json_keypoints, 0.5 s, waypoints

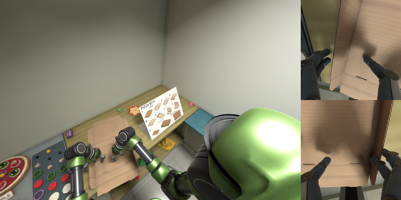R 470 -58 907, 3 -4 -100, -4 -100 4, 108, tips 0 -59 146, 12 76 142, -12 56 147. L 524 121 889, 1 20 -98, 1 -98 -20, 81, tips 0 40 147, 12 -58 147, -12 -58 146. Base. Head -33 41. Camera 99 -45 1699, 63 -41 -66, -54 -84 0
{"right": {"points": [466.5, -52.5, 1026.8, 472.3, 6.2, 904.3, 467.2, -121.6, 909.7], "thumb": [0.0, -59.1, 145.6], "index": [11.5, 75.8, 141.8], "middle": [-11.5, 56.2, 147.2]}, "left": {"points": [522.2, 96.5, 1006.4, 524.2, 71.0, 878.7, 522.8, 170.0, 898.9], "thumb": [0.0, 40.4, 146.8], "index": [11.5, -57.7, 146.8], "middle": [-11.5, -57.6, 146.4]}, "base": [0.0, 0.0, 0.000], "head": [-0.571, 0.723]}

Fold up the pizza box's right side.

{"right": {"points": [563.9, -116.6, 1052.4, 578.8, -64.9, 932.5, 578.4, -172.0, 934.1], "thumb": [0.0, -59.3, 145.5], "index": [11.5, 14.9, 143.6], "middle": [-11.5, 99.8, 127.8]}, "left": {"points": [519.6, 94.0, 990.2, 519.7, 59.8, 858.1, 518.7, 186.2, 889.5], "thumb": [0.0, 70.8, 143.2], "index": [11.5, -57.6, 146.6], "middle": [-11.5, -57.9, 146.4]}, "base": [0.2, -0.2, 0.000]}
